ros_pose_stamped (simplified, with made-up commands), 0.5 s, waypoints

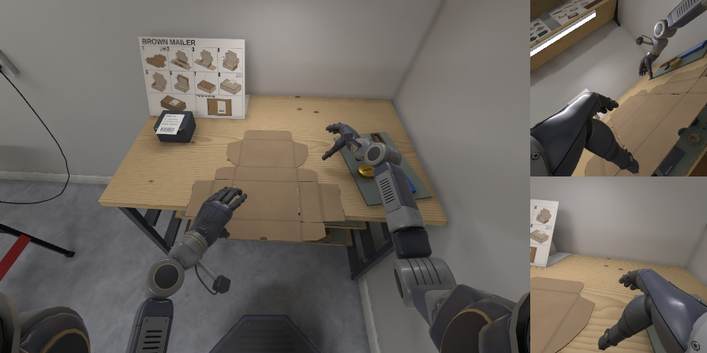R 697 -224 913, 37 50 -78, 93 -24 29, 96, tips 15 -12 123, 21 106 124, 4 107 126, -13 107 122, -28 104 102. L 400 82 928, 55 -26 -79, -70 37 -61, 96, tips 15 12 123, 21 -104 125, 4 -106 126, -13 -107 122, -28 -104 102. Base. Head 0 52. Camera 107 -2 1472, 62 0 -79, 0 -100 0
right_pose: {position: {x: 0.6967, y: -0.2237, z: 0.9131}, orientation: {x: -0.717, y: -0.613, z: -0.323, w: 0.073}}
right_gripper: {position: 0.0960}
right_thumb: {thumb_x: 0.0150, thumb_y: -0.0121, thumb_z: 0.1230}
right_index: {index_x: 0.0212, index_y: 0.1055, index_z: 0.1236}
right_middle: {middle_x: 0.0040, middle_y: 0.1069, middle_z: 0.1257}
right_ring: {ring_x: -0.0125, ring_y: 0.1067, ring_z: 0.1216}
right_little: {little_x: -0.0281, little_y: 0.1044, little_z: 0.1022}
left_pose: {position: {x: 0.4003, y: 0.0820, z: 0.9276}, orientation: {x: -0.491, y: 0.809, z: -0.268, w: 0.179}}
left_gripper: {position: 0.0960}
left_thumb: {thumb_x: 0.0151, thumb_y: 0.0122, thumb_z: 0.1230}
left_index: {index_x: 0.0207, index_y: -0.1036, index_z: 0.1249}
left_middle: {middle_x: 0.0039, middle_y: -0.1065, middle_z: 0.1257}
left_ring: {ring_x: -0.0125, ring_y: -0.1069, ring_z: 0.1216}
left_little: {little_x: -0.0281, little_y: -0.1044, little_z: 0.1022}
base: {forward: 0.0000, left: 0.0000, turn_left: 0.000}
head: {pan: 0.000, tilt: 0.906}

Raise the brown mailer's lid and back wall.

right_pose: {position: {x: 0.7439, y: -0.2280, z: 0.9028}, orientation: {x: -0.705, y: -0.531, z: -0.455, w: 0.114}}
right_thumb: {thumb_x: 0.0149, thumb_y: -0.0120, thumb_z: 0.1231}
right_index: {index_x: 0.0215, index_y: 0.1059, index_z: 0.1240}
right_middle: {middle_x: 0.0041, middle_y: 0.1072, middle_z: 0.1249}
right_ring: {ring_x: -0.0126, ring_y: 0.1067, ring_z: 0.1216}
left_pose: {position: {x: 0.3836, y: 0.0431, z: 0.8845}, orientation: {x: -0.449, y: 0.808, z: -0.333, w: 0.186}}
left_thumb: {thumb_x: 0.0151, thumb_y: 0.0120, thumb_z: 0.1231}
left_index: {index_x: 0.0207, index_y: -0.1054, index_z: 0.1243}
left_middle: {middle_x: 0.0038, middle_y: -0.1071, middle_z: 0.1253}
base: {forward: 0.0002, left: 0.0001, turn_left: 0.000}
